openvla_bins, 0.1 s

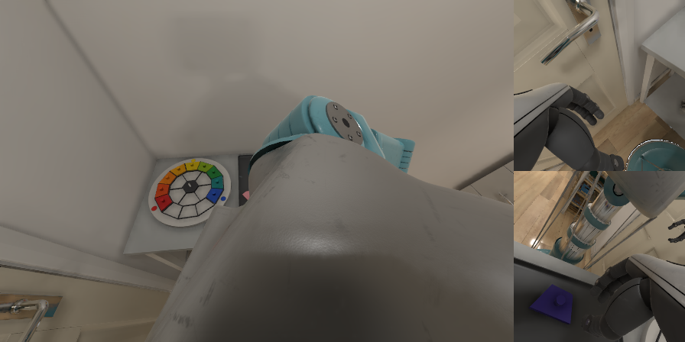R 56 114 655, -1 62 79, -36 73 -58, 28, tips 15 25 124, 24 68 125, 6 69 125. L -297 387 331, 44 40 80, 90 -24 -37, 60, tips 15 -9 124, 21 -84 125, 4 -84 125. Base. Head -73 52. Camera 672, 0 -62 -78

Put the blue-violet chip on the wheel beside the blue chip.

134 135 132 128 129 129 75 128 128 128 128 128 128 128 128 128 128 128 128 128 128 128 159 128 128 128 128 128 128 128 128 128 128 128 128 128 128
